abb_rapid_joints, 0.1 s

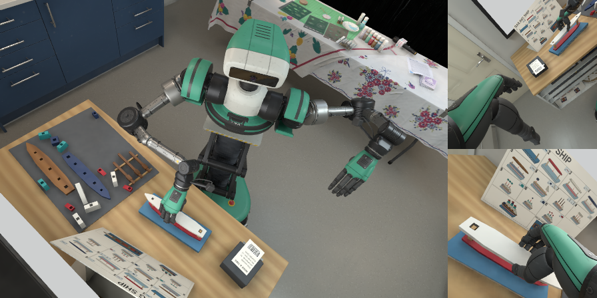R joints 62 43 -64 118 31 -91 77, 507 -112 100, 3 5 -100, 97 -23 1, 36, tips 15 21 124, 20 72 125, 4 71 125, -13 71 122, -27 67 110. L joints 92 118 -50 120 124 -84 -18, 297 412 364, 0 0 -100, -87 49 1, 96, tips 15 12 123, 21 -106 124, 4 -106 125, -13 -107 122, -28 -104 102. Torso joints 243. Base. Camera 894 -8 1146, -59 -1 -81, -25 95 17
T_ROB_R: MoveAbsJ [62.1,42.7,-64.2,117.6,31.0,-90.6,77.4], vmax, fine, tool0;
T_ROB_R: g_MoveTo 35.7;
T_ROB_R: Set_thumb [14.9,20.8,124.1];
T_ROB_R: Set_index [20.2,71.5,125.3];
T_ROB_R: Set_middle [3.6,71.4,125.0];
T_ROB_R: Set_ring [-13.2,70.7,121.9];
T_ROB_R: Set_little [-27.4,67.4,109.5];
T_ROB_L: MoveAbsJ [92.3,117.8,-49.8,119.8,124.2,-84.5,-18.3], vmax, fine, tool0;
T_ROB_L: g_MoveTo 96.0;
T_ROB_L: Set_thumb [15.0,12.0,123.1];
T_ROB_L: Set_index [21.1,-105.7,124.2];
T_ROB_L: Set_middle [4.0,-106.2,125.3];
T_ROB_L: Set_ring [-12.5,-106.9,121.5];
T_ROB_L: Set_little [-28.1,-104.4,102.2];
Set_torso [242.9];
Set_base [0.0,0.0,0.0];

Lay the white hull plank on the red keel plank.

T_ROB_R: MoveAbsJ [61.2,43.4,-63.9,117.8,31.0,-89.2,77.9], vmax, fine, tool0;
T_ROB_R: g_MoveTo 20.8;
T_ROB_R: Set_thumb [15.3,58.0,110.2];
T_ROB_R: Set_index [19.8,49.6,119.1];
T_ROB_R: Set_middle [4.0,59.6,121.0];
T_ROB_R: Set_ring [-12.6,63.8,120.1];
T_ROB_R: Set_little [-27.4,67.2,109.5];
Set_base [0.1,0.0,0.0];
